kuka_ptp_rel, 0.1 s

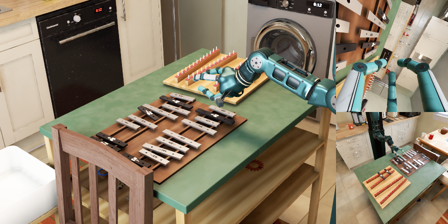R joints -24 -11 118 7 -70 2, 476 198 135, 87 44 -21, 25 -3 97, 30, tips 0 -24 153, 20 12 153, -20 12 153. Torso joints 755. Base. Camera -758 879 802, 80 -36 -48, -43 -90 -5

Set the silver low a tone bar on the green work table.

PTP_REL {A1 -1.81, A2 0.25, A3 0.34, A4 -3.94, A5 -0.15, A6 -6.96}
GRIP(30.3)
